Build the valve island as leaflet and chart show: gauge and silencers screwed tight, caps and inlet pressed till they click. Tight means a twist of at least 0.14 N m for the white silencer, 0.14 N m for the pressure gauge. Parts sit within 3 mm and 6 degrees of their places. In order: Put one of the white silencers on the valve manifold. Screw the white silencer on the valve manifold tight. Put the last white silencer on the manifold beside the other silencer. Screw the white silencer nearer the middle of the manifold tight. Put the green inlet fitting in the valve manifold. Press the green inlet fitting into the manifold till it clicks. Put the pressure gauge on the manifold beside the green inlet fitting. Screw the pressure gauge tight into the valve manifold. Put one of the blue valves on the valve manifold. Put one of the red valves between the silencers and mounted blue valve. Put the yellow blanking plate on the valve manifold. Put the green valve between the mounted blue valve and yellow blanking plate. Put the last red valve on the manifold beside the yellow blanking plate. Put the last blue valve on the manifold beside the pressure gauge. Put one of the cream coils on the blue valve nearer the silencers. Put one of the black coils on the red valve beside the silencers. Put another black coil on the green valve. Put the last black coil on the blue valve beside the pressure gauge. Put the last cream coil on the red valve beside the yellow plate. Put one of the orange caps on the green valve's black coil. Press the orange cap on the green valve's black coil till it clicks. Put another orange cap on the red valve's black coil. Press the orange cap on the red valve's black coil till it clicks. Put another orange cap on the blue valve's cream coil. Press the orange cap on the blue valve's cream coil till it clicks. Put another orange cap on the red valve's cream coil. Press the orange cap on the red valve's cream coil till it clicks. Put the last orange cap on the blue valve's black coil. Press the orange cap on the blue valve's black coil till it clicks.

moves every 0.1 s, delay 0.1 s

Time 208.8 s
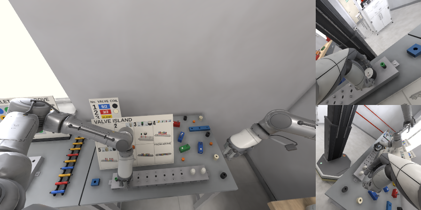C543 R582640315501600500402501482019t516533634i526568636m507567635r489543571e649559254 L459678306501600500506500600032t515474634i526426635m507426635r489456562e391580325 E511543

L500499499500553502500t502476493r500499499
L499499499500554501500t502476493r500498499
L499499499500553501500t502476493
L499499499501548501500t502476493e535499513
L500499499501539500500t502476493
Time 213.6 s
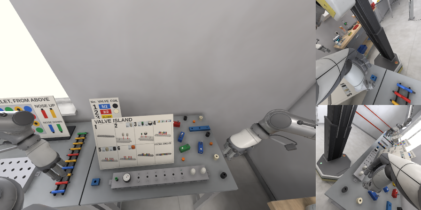C543 R583640316501600500402501482019t516533634i526568636m507567635r489543571e649559254 L394640301500600500416500554045t514480634i526419636m506419635r489456571e351524268 E511543

hold
hold
B503499504
B513495517
B526491535
B539488552
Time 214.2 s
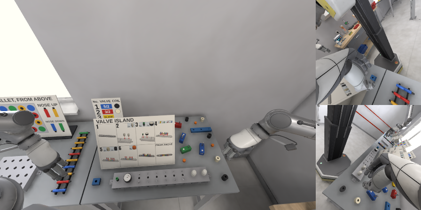C542 R583639317501600501402501482019t516533634i526568636m507567635r489543571e650559253 L395640302500600500416500554045t514480634i526419636m506419635r489456571e352524271 E511543

B546486561
B549485564
B544486559
B536488548
B523492531
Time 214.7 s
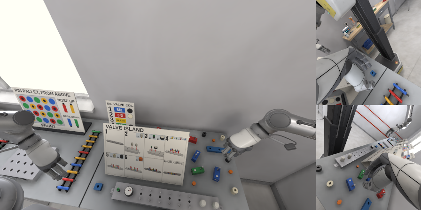C543 R582640315500600499402500482019t516533634i526568636m507567635r489543571e647559248 L394640301500600500416500554045t514480634i526419636m506419635r489456571e350524267 E511543

hold
hold
hold
hold
hold
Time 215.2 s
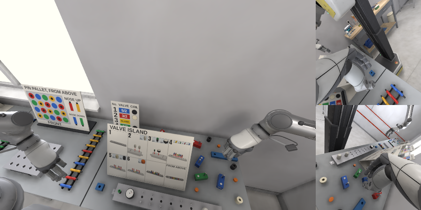C543 R583639316501600500402501482019t516533634i526568636m507567635r489543571e650559255 L394640301500600500416500554045t514480634i526419636m506419635r489456571e352523268 E511543

hold
hold
hold
hold
hold
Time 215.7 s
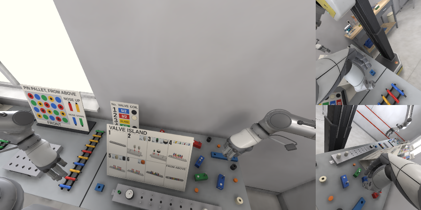C543 R583640315501600500402501482019t516533634i526568636m507567635r489543571e649559254 L394640301500600500416500554045t514480634i526419636m506419635r489456571e351524267 E511543

R500502498500493500500t500499500m500502500
R500507496500485500500t499496500i500504500m500505500
R499514492500478500500t499493500i500508500m500508500
R499520488500474500500t498490500i500510500m500510500
R497527483500471500500t498489500i500511500m500511500
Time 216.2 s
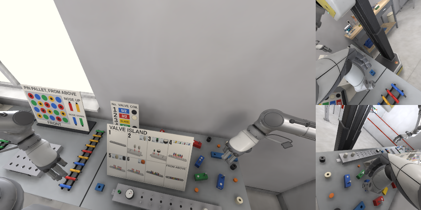C543 R582644313501600500408501460029t515528634i526574636m507573635r489543571e648562257 L394640301500600500416500554045t514480634i526419636m506419635r489456571e351524267 E511543

R497533480500470500500t498489500i500511500m500511500
R497537479500470500500t498489500i500511500m500511500e487523518
R497538481500472500500t498489500i500511500m500511500
R498533486500476499500t498490500i500510500m500510500
R499527490500480499500
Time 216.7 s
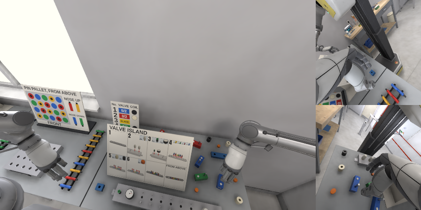C543 R581662305499600500440500420063t512511634i526591636m507591635r489543571e642573265 L394640301500600500416500554045t514480634i526419636m506419635r489456571e352524268 E511543

R500518495500487499500
R500511497
R500504498500499500500
R501501498
hold
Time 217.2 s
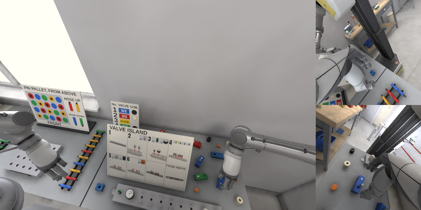C543 R580669303500600500453500412073t511506634i526595636m507595635r489543571e639579269 L394640301500600500416500554045t514480634i526419636m506419635r489456571e352524268 E511543

hold
R501505499
R501511500
R501518499
R501521499501500500500
R501522499
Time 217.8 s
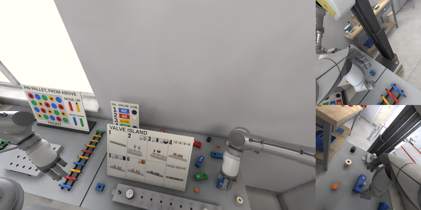C543 R581673303500600500453500412073t511506634i526595636m507595635r489543571e638582269 L394640301500600500416500554045t514480634i526419636m506419635r489456571e352524268 E511543

R500520499
R500516499
R501510499
R501505499
hold
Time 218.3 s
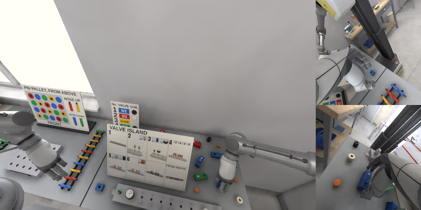C543 R581682303500600500453500412073t511506634i526595636m507595635r489543571e635587269 L394640301500600500416500554045t514480634i526419636m506419635r489456571e352524268 E511543

hold
hold
Rt500502500i500497500m500496500
Rt501503500i500496500m500495500
Ri500496500
Rt501503500i500496500m500495500
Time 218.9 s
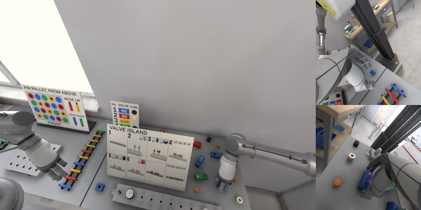C543 R581683303500600501453501412067t512508634i526592636m507591635r489543571e635588269 L394640301500600500416500554045t514480634i526419636m506419635r489456571e352524268 E511543

Rt501503500i500496500m500495500
Rt501503500i500496500
Rt500499500i500495500m499500500
Ri500499500
Rt500508500i500497500m500496500
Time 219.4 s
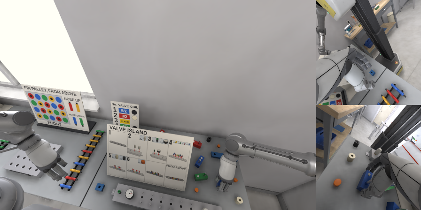C543 R581683303500600501453501412062t512509634i526588636m507588635r489543571e635588269 L394640301500600500416500554045t514480634i526419636m506419635r489456571e352524268 E511543

R500499499t501518498i499494499m500492498r500500497
R500495499t502524497i499491499m500489498
R500490499t501522497i499490499r501500497
R498482498500499500500t501522497i499487499m500487498r501500497
R494475495500498500500t501522497r500500497
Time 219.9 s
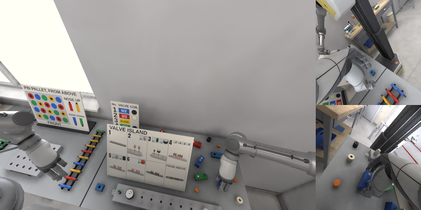C543 R581680303500600501453501412059t512512634i526587635m507587635r489543568e636587269 L394640301500600500416500554045t514480634i526419636m506419635r489456571e352524268 E511543

R484470491500496500500t501522497r500500497e503485506
R473469486500495500500t501523497i499489498r500501497
R463473481500495500500t501523497m499488497r500501497
R457478478499495500500t501523497r500501497
R454483476499494500500t501523497i499489499r500501498
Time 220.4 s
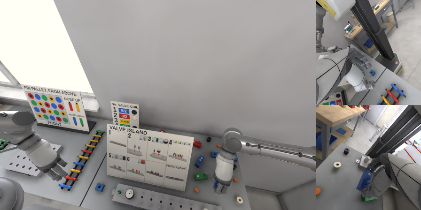C543 R570667298501600501459501409058t512512634i526586635m507587636r489544563e637581271 L394640301500600500416500554045t514480634i526419636m506419635r489456571e352524268 E511543

R453486476499494501500t501523497
R453488476500494501500t501523497r500502499
R453490476500494501500t501523497
R452494475500494501500t501523497
R453498475499494501500t501523497
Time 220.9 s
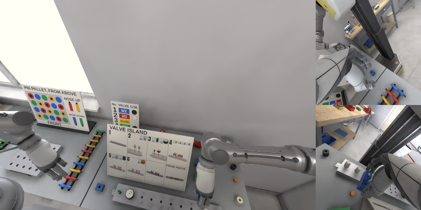C543 R546661287501600501469501405058t512512634i526587635m507586635r489546561e627588281 L394640301500600500416500554045t514480634i526419636m506419635r489456571e352524268 E511543

R459505478500494501500t501523497
R466511482500495500500t501523497
R477517487500496501500t501523497
R487521492500497501500t501523497
R496518496500498501500t501523497
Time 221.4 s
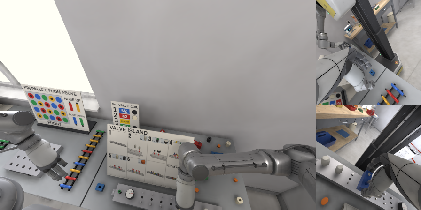C543 R526666277500600500479501402058t512512634i526587635m507586635r489547561e612599289 L395641301500600500416500554045t514480634i526419636m506419635r489456571e352524267 E511543

R499512498t501523497
R501505499t501523497
Rt501523497
Rt501523497
Rt501523497
Rt501523497
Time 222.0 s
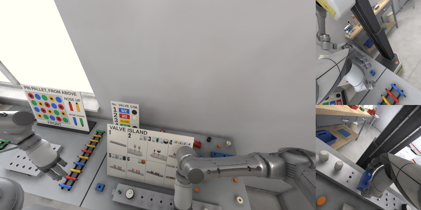C543 R525670277500600500480500402058t512512634i526587635m507586635r489547561e610603288 L395640301500600500416500554045t514480634i526419636m506419635r489456571e352524268 E511543

R501502498500500501500t501523497
R502504498t501523497
R502505498501500501500t501523497
R501505498t501523497
R500505498t501523497
R500505499t501523497
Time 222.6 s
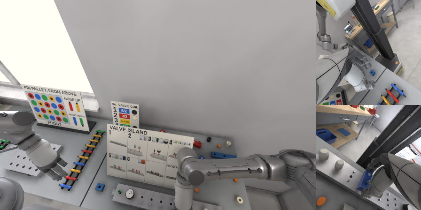C543 R525673276499600501480501402058t512512634i526587635m507586635r489547561e610604286 L395640301500600500416500554045t514480634i526419636m506419635r489456571e352524268 E511543

R501505499t501523497
R501506499t501523497
R501505499t501523497
R501504499t501523497
Rt501523497
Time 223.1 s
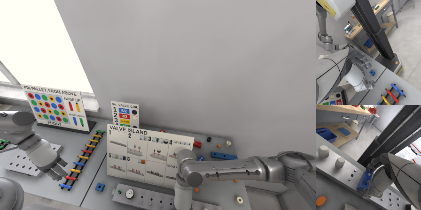C543 R525676276499600501480501402058t512512634i526587635m507586635r489547561e610605286 L395640301500600500416500554045t514480634i526419636m506419635r489456571e352524268 E511543

Rt501523497
Rt501523497
Rt501523497
Rt501518498i499492499m500491498
Rt500506500i500497500m500497500
R500500499500499500500t500499500i500501500m500501500
hold
R500499499500500500500i500501500m500501500
R501495499t500499500i500501500m500501500
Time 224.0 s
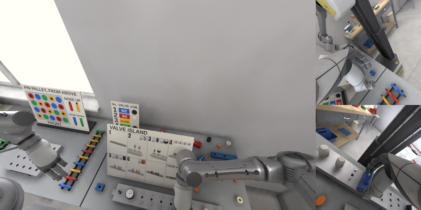C543 R525676276499600501481500402062t512509634i526588635m507588635r489547561e609605286 L395640301500600500416500554045t514480634i526419636m506419635r489456571e352524268 E511543

R502489499t500498500i500503500m500503500
R504482500t499494500i500507500m500508500r500499503
R509477502t499496500i500507500r500498506
R521478506t500498500m500505500r500497507
R533482510t500501500m500501500r500498507
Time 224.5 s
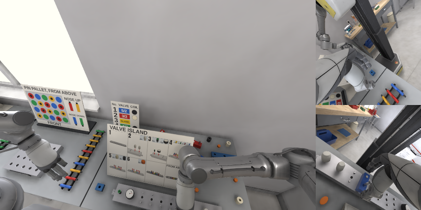C543 R528668277499600501480501402074t511505634i526595635m507595635r489545565e612602287 L395640301500600500416500554045t514480634i526419636m506419635r489456571e352524268 E511543

R544487515500501500500
R550490518500503500500r500500503
R551493524500510500500
R548494530499518500500r500500501
R540494538499525499500
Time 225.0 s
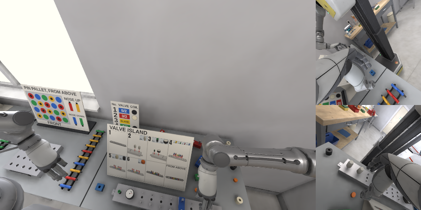C543 R550663287498600501471500404074t511506634i526596635m507596635r489543571e628588280 L395640301500600500416500554045t514480634i526419636m506419635r489456571e352524268 E511543

R532494545500529499500
R523494551500532499500
R517494553500534500500e506490497
R510494554501536500500
R505494555501537500500
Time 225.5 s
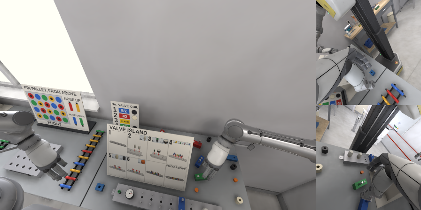C543 R564659312499600500425499434074t511506634i526596635m507596635r489543571e637579273 L394640301500600500416500554045t514480634i526419636m506419635r489456571e352524268 E511543

R500493555500538500500
R497494555501538500500
R494496555501537500500
R493498554501536500500e490503513
R492505549501534500500
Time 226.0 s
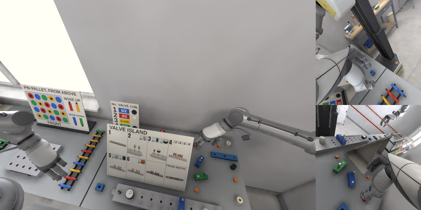C543 R563657341500600499400500494074t511506634i526596635m507596635r489543571e635580276 L394640301500600500416500554045t514480634i526419636m506419635r489456571e352523267 E511543

R493512541501532500500
R494521527501528500500
R497525515502523500500
R498522505502515500500
R499515500502508500500
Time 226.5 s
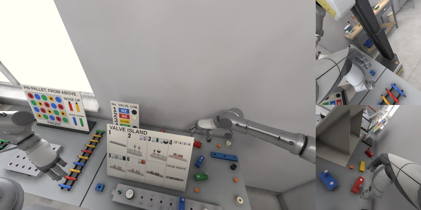C543 R561666357500600499409500542074t511506634i526596635m507596635r489543571e630585279 L394640301500600500416500554045t514480634i526419636m506419635r489456571e352523267 E511543

hold
R499503498
hold
hold
R500505498
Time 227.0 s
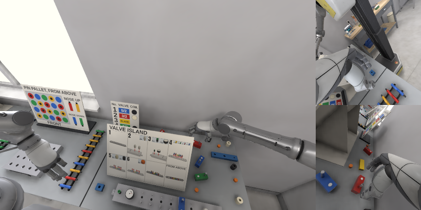C543 R561669357500600500411500546074t511506634i526596635m507596635r489543571e629589278 L394640301500600500416500554045t514480634i526419636m506419635r489456571e352523267 E511543

R500511498500499500500
R500517498
R500520499
R500522499
R501521499501499499500
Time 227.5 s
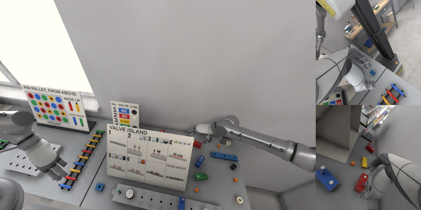C543 R561676357500600500411500545074t511506634i526596635m507596635r489543571e627592278 L394640301500600500416500554045t514480634i526419636m506419635r489456571e352523267 E511543

R501516499
R501511499
hold
hold
R500499499
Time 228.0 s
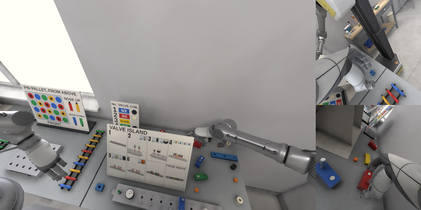C543 R561683357501600500410500544074t511506634i526596635m507596635r489543571e624596279 L394640301500600500416500554045t514480634i526419636m506419635r489456571e352523267 E511543

hold
Rt500501500i500498500m500498500
Rt501504500i500495500m500495500
hold
Rt501504500i500495500m500495500
Rt501504500i500495500m500495500
Rt501504500i500495500m500495500
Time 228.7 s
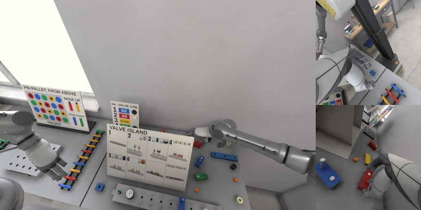C543 R561683357501600500410500544064t512510634i526590635m507590636r489543571e624596279 L394640301500600500416500554045t514480634i526419636m506419635r489456571e352523267 E511543

Rt500499500i500499500m500495500
Rt500507500i500497500m500497499r500500499
Rt501516499i499493500m500494499r500500497
Rt502525497i499490499m500491498
Rt501523497r500500497
R501495498t501523497i499488499m500488498r500500497
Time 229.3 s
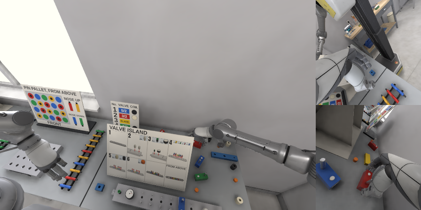C543 R561683357501600500410500544059t512512634i526587636m507588635r489543568e624596279 L394640301500600500416500554045t514480634i526419636m506419635r489456571e352523267 E511543

R501489498500499501500t501523497r500500497
R501479498500493500500t501523497r500500497
R502471496500487500500t501523497r500501497e506478509
R506462490500481500500t501523496r500501497
R511458482500476500500t501523496r500501497
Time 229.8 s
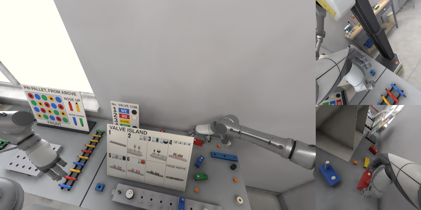C543 R561674356501600501406500533059t512512634i526587636m507587636r489544564e626591280 L394640301500600500416500554045t514480634i526419636m506419635r489456571e352523267 E511543

R517460473499472500500t501523496
R521466464499469500500t501523497r500501498
R517474458499467501500t501523497
R510483453498465501500t501523497r500502499
R500491449498464500500t501523497e503492500
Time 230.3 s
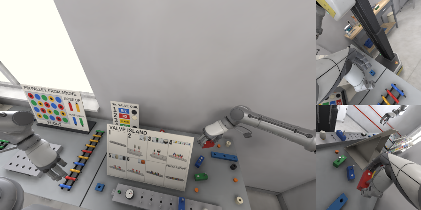C543 R569657340500600502402500482058t512512634i526587636m507587636r489545561e634579277 L394640301500600500416500554045t514480634i526419636m506419635r489456571e351523267 E511543

R491496447498464499500t501523497e500496502
R484500446499464499500t501523497e497499505
R479503446499464500500t501523497
R476504448499465500500t501523497
R474506449498467500500t501523497
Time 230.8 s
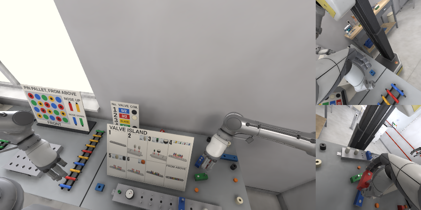C543 R562657314500600502431501427058t512512634i526587636m507587636r489547560e635577276 L394640301500600500416500554045t514480634i526419636m506419635r489456571e352524267 E511543

R472507451499470500500t501523497
R471508451499472500500t501523497
R470508452499477500500t501523497
R470509453499482500500t501523497e479519513
R472510456500489500500t501523497
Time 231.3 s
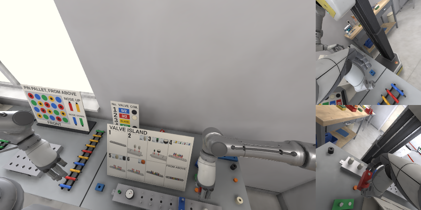C543 R547661290500600501473501404058t512512634i526587636m507587636r489547560e627585282 L394640301500600500416500554045t514480634i526419636m506419635r489456571e352524267 E511543

R475511461500495500500t501523497
R481513470t501523497
R487514480t501523497
R494514489t501523497
R499511495t501523497
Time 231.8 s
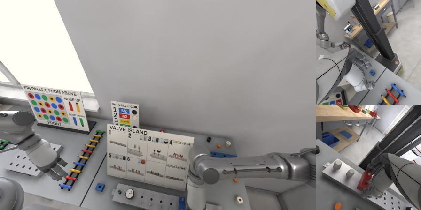C543 R536668275500600501480501402058t512512634i526587636m507587636r489547560e620596284 L395640301500600500416500554045t514480634i526419636m506419635r489456571e352524268 E511543

R501506498t501523497
Rt501523497m499488497
Rt501523497
Rt501523497
Rt501523497
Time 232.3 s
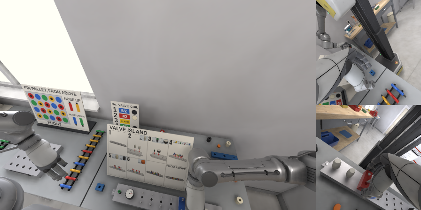C543 R536671275500600500480500402058t512512634i526587636m507587635r489547560e619598283 L395640301500600500416500554045t514480634i526419636m506419635r489456571e352524268 E511543

R501501499t501523497
R501503498499501501500t501523497
R501504498t501523497
R501505499t501523497
R501505499t501523497
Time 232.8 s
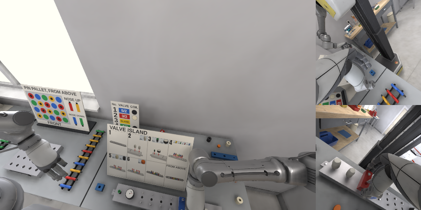C543 R536672274499600499479499402058t512512634i526587636m507587635r489547560e619599282 L395640301500600500416500554045t514480634i526419636m506419635r489456571e352524268 E511543

R500505499t501523497
R500506499t501523497
R501506499t501523497
R501505499t501523497
R501504499t501523497
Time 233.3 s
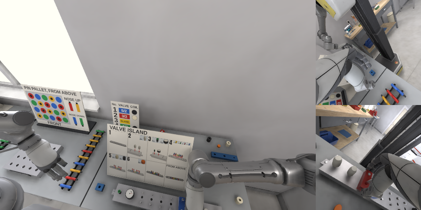C543 R536675275499600499479499402058t512512634i526587636m507587635r489547560e619600281 L395640301500600500416500554045t514480634i526419636m506419635r489456571e352524268 E511543

Rt501523497
Rt501523497
R500500499t501523497
Rt500523497
Rt500517498i500491499m500491498
Rt500506500i500497500m500497500
Rt500499500i500501500m500501500
hold
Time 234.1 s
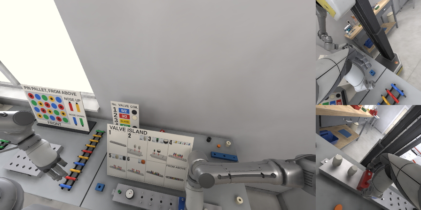C543 R536676275499600500479499402060t512512634i526588636m507588636r489547560e618601281 L395640301500600500416500554045t514480634i526419636m506419635r489456571e352524268 E511543

R501499499t500499500i499501500m500501500
R501495499i500501500
R501489499t500497500i500503500m500503500
R502479501t499495500i500506500m500507500r500499503
R505471504t499496500i500506500r500499506
R512469513500504500500r500499506
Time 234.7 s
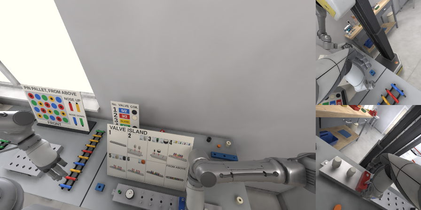C543 R536672275499600500479499402068t512508634i526592636m507592636r489547561e619599282 L395640301500600500416500554045t514480634i526419636m506419635r489456571e352524268 E511543

R520472522500509500500r500499506
R528479533500515500500r500498505
R534486541500520500500r500498504
R536492545500524500500t500501500
R535495547500527500500r500500501
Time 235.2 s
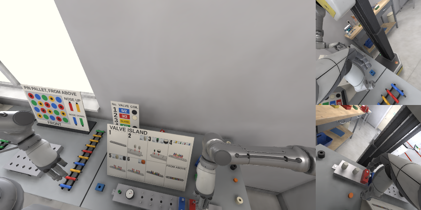C543 R545660285499600500465500406074t511506634i526596636m507596636r489544569e630585279 L395641301500600500416500554045t514480634i526419636m506419635r489456571e352524268 E511543

R531497549500530499500
R528499551500531499500
R522501553501532500500
R515502554501532500500
R504504555501532500500e493504509
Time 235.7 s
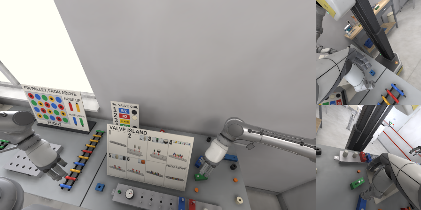C543 R562658314499600499420499440073t511506634i526596636m507596636r489544571e637579273 L394640301500600500416500554045t514480634i526419636m506419635r489456571e352524268 E511543

R494506555501531499500
R483509553501529499500
R473510549501526500500
R464511544502522500500
R459512540502519500500
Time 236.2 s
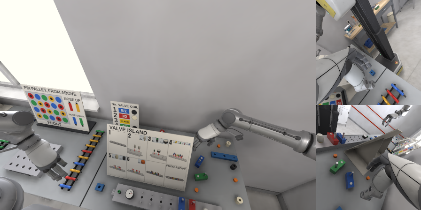C543 R558662341500600498401500488073t511506634i526596636m507596636r489544571e629584280 L394640301500600500416500554045t514480634i526419636m506419635r489456571e352524267 E511543

R458515535502512500500e464515528
R460517531502506500500
R467519525
R475521516
R486518508
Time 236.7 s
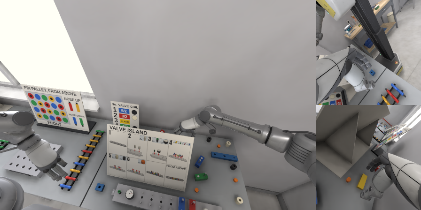C543 R539670360500600499400500508073t511506634i526596636m507596636r489544571e612592293 L395641301500600500416500554045t514480634i526419636m506419635r489456571e352524267 E511543

R495513501
R500507498
hold
hold
hold
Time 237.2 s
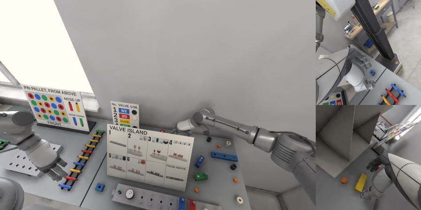C543 R536676362500600500400500508073t511506634i526596636m507596636r489544571e607595295 L395640301500600500416500554045t514480634i526419636m506419635r489456571e352523267 E511543

R499505499
R499511498
R500518498
R500520499
R500517499500500500500
